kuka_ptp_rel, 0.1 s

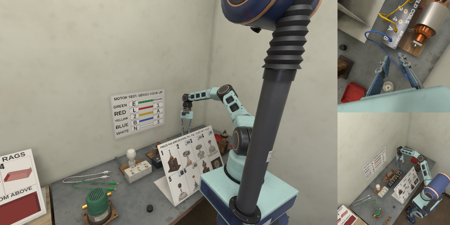R joints 36 71 52 59 139 -82 43, 605 -100 117, -21 16 -96, 58 81 1, 29. Torso joints 407. Base. Camera -271 501 671, 84 -43 -34, -45 -89 2

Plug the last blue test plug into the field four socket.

PTP_REL {A1 0.86, A2 -1.73, A3 -0.27, A4 3.91, A5 -2.08, A6 4.16, A7 0.60}
